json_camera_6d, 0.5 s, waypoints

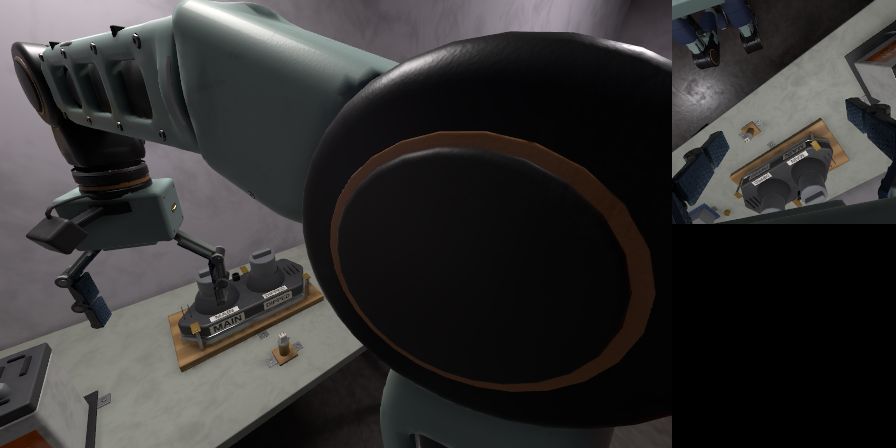R -241 122 371, 0 90 44, -96 12 -25, 138. Base. Camera 593, 0 -90 -44
{"arm": {"position": [-0.241, 0.122, 0.371], "rotation": [0.278, 0.425, -0.861, -0.961, 0.123, -0.249], "gripper": 0.138}, "base": [0.000, 0.000, 0.000]}

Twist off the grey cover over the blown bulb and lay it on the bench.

{"arm": {"position": [-0.242, 0.123, 0.370], "rotation": [0.278, 0.426, -0.861, -0.961, 0.123, -0.249], "gripper": 0.138}, "base": [0.077, -0.080, -0.002]}
